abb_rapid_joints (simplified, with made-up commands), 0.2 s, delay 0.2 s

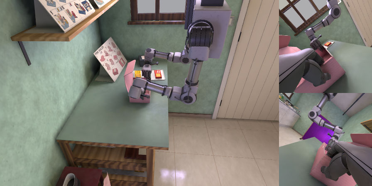R joints 5 12 93 79 -99 -86, 376 -142 856, -6 48 -88, -11 87 48, 5, tips 15 38 122, 21 58 125, 5 57 126, -12 42 57, -28 40 51. L joints -3 -3 107 52 -96 -78, 366 83 851, 2 -31 -95, -4 95 -31, 4, tips 16 -37 124, 21 -56 126, 5 -55 125, -11 -54 121, -30 -57 109. Torso joints 532. Base. Camera 86 1116 1653, 23 -78 -58, -97 -26 -4
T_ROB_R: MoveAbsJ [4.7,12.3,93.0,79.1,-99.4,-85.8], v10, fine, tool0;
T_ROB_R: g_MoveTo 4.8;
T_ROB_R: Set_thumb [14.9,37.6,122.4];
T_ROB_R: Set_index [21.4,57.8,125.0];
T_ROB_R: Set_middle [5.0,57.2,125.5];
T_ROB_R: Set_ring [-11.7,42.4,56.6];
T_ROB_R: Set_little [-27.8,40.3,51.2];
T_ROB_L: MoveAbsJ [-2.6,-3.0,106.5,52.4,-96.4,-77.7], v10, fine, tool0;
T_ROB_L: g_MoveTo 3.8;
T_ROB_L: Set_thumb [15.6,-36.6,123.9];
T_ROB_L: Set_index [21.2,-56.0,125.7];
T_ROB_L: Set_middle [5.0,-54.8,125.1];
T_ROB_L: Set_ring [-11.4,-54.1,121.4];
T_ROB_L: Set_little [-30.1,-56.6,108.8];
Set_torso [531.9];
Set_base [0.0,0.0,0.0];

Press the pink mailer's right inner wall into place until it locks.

T_ROB_R: MoveAbsJ [3.7,6.9,100.1,63.6,-102.9,-82.1], v400, fine, tool0;
T_ROB_R: g_MoveTo 0.0;
T_ROB_R: Set_thumb [19.2,65.7,108.5];
T_ROB_R: Set_index [20.3,41.9,118.6];
T_ROB_R: Set_middle [5.0,42.5,117.6];
T_ROB_R: Set_ring [-11.7,42.4,56.5];
T_ROB_R: Set_little [-27.6,40.4,51.2];
T_ROB_L: MoveAbsJ [-2.7,-2.9,106.4,52.6,-96.2,-77.7], v10, fine, tool0;
T_ROB_L: g_MoveTo 0.0;
T_ROB_L: Set_thumb [19.5,-66.8,109.9];
T_ROB_L: Set_index [19.2,-35.0,115.7];
T_ROB_L: Set_middle [5.0,-44.8,120.2];
T_ROB_L: Set_ring [-11.4,-48.1,118.6];
T_ROB_L: Set_little [-33.0,-56.0,108.6];
Set_base [-0.1,0.1,0.0];
